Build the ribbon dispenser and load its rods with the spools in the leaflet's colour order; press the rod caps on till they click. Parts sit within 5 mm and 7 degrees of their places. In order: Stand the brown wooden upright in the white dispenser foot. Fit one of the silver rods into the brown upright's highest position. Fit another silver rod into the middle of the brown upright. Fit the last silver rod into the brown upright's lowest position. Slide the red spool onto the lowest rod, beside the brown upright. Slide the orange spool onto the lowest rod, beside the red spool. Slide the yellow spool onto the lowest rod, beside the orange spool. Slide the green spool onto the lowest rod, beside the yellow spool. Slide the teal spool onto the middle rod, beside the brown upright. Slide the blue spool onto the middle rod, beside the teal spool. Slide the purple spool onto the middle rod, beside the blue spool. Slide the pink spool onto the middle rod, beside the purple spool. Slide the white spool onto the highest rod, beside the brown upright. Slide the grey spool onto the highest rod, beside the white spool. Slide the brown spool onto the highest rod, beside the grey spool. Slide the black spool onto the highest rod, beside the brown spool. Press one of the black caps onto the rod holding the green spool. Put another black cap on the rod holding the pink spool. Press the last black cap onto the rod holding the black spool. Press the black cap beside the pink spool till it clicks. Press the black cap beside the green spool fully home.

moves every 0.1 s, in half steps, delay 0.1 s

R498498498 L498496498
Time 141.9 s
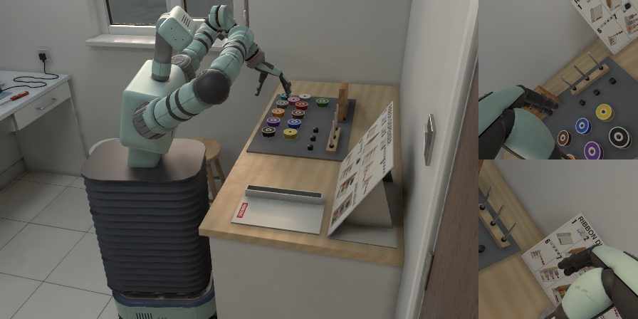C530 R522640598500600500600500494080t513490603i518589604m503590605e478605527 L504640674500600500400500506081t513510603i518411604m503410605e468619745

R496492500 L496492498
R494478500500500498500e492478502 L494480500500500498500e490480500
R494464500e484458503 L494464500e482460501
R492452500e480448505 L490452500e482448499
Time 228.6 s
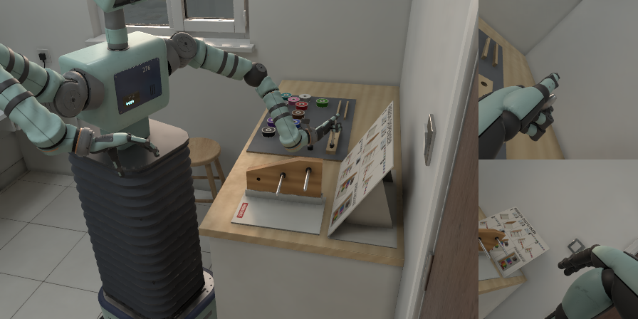C530 R436632480549587508585450514080t513490603i518589604m503590605e345562499 L590688623593491464463494407000t550417566i520459552m504459553e509647661

L506490504496500496500t497499500
L504484502m500500498
L502476502
L498466502i500500498
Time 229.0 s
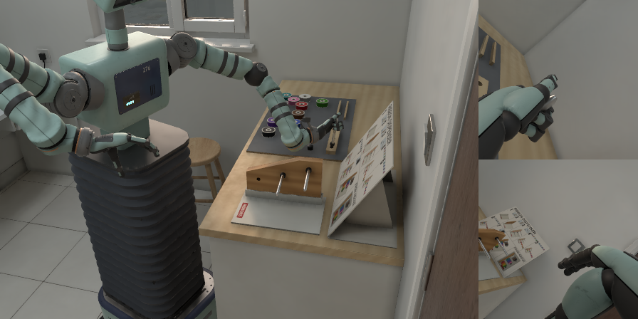C530 R436632480549587508585450514080t513490603i518589604m503590605e345562499 L591686624592488464463493407000t547416566i520459551m504460551e510646661

L496454500m500500498
L483456479508504502500i500499500m500499500
L460468453520508505500i500499500e508476500
L442478432528510505500m500499499e510484488
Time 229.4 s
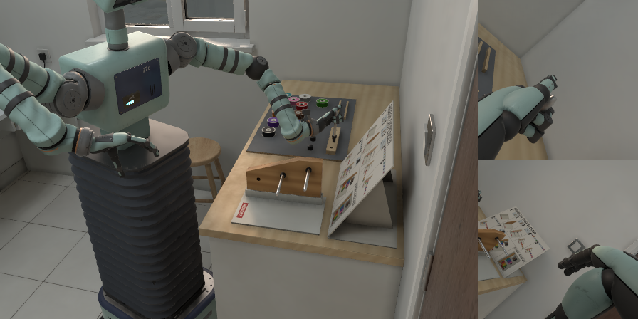C530 R436632480549587508585450514080t513490603i518589604m503590605e345562499 L590679622592490463462494408000t546416566i519460550m504461550e511641665

L437484422532512505500m500499499e509492482
L435488420534514507500i500499499e509496478
L435486420534514507500m500499498e509496474
L437486422532514505500i500499498e509498468
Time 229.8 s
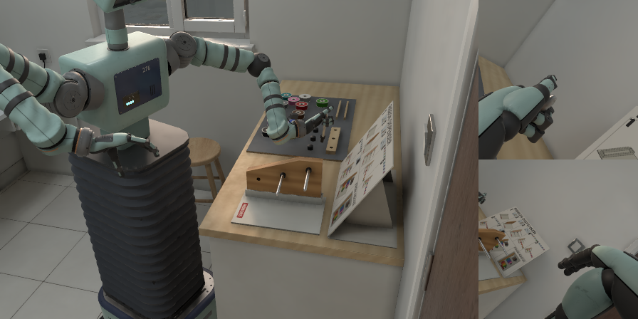C530 R436632480549587508585450514080t513490603i518589604m503590605e345562499 L577676605589504454454513412000t546416566i519460550m504460551e513638662

L437486424532514505500e509498464
L439488424534514507500i500499497m500499496e509498462
L439488424534514507500i500499497e507498458
L441486424534514507500e508498454
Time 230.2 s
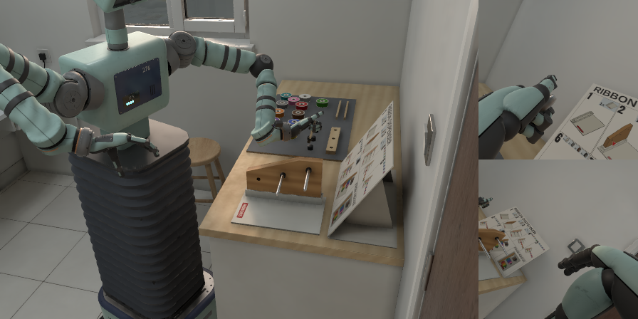C530 R436632480549587508585450514080t513490603i518589604m503590605e345562499 L565674590584519449446529421000t546416566i519460549m504461549e515637655

L440486426534514507500t499500499i500499498m500499497e508496450
L438488426534514507500i500499498m500499498e506496446
L440486426534514507500e504494440
L440486428534514507500m500499498e502490436
